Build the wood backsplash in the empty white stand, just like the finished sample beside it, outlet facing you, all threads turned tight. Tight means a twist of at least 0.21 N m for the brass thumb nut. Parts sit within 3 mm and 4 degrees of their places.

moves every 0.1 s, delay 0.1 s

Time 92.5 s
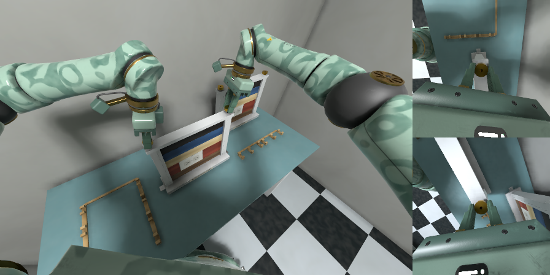C548 R517583362479597493467500595027e562535301 L453584318479597493471500596027e394537303

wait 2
R500500500 L500500499
R500501500500501500519 L500502499500500500519
R500501499
R500500499500500500500
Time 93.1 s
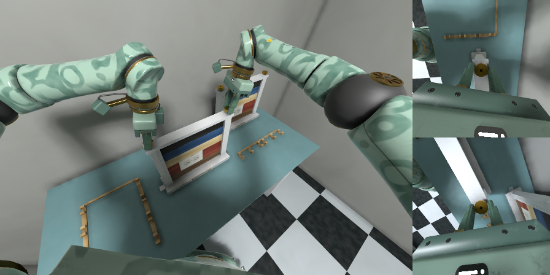C548 R517584362479597493468500595046e563536301 L453584317479597493471501596046e394537303

hold
hold
R500500500501500496500 L500500500502500496500
R501500500503500492500 L500500500503500492500
R500500499504500489500 L500500499503500489500
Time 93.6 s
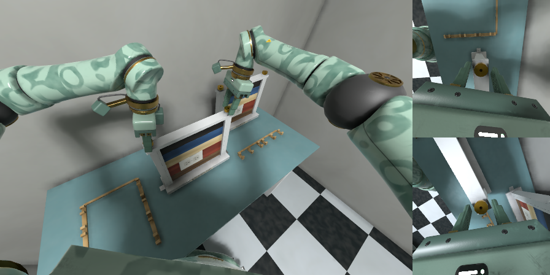C548 R517584362483598494468500595046e561535301 L453585318483598495471500596046e391539301

R500501499504500488500 L501501499504500488500
R500501499503500490500 L501501500503500490500
R501500500502500493500 L500500500502500494500
L500499499501500497500
